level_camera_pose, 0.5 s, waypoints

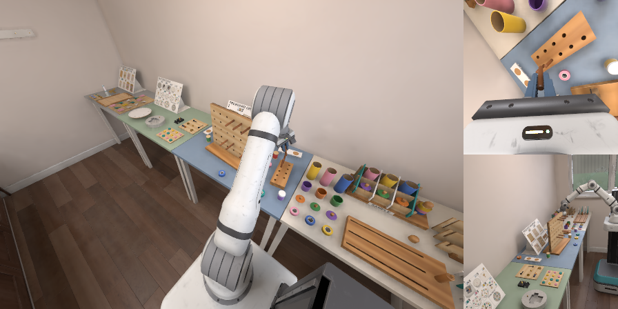R 313 584 691, 35 93 14, -84 38 -40, 11. Base. Head -51 42. Camera 790, 0 67 74, 100 0 0
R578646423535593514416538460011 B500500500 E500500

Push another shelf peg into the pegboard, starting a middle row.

R533634416563567539434573482000
